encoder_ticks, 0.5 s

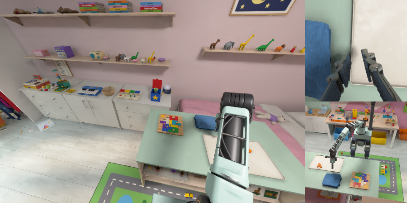R joints 16 64 -15 68 10 44 42, 610 -298 94, 5 -14 -99, -95 -32 0, 26. Torso joints 442. Base. Camera 5 150 812, 78 14 -61, 17 -98 0
2235,2771,1880,2821,2159,2551,2530,26,442,0,0,2048

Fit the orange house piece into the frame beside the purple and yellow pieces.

2354,2816,1874,2735,2153,2552,2447,26,442,0,0,2048
